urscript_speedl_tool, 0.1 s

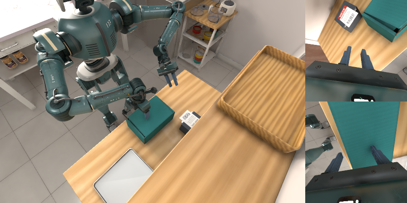R -43 722 389, 4 100 -5, 68 -7 -73, 84. L 141 688 557, 41 72 -56, -78 59 19, 30. Base. Camera 837, 2 85 53, 100 -3 0

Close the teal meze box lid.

speedl(in_tool([0.001, -0.004, 0.029, 0.15, 0.02, 0.01]), a=5) # right
rq_move(61) # right
speedl(in_tool([-0.014, -0.034, -0.002, -0.07, -0.21, 0.66]), a=5) # left
rq_move(186) # left
set_base([0.000, 0.000, 0.00])
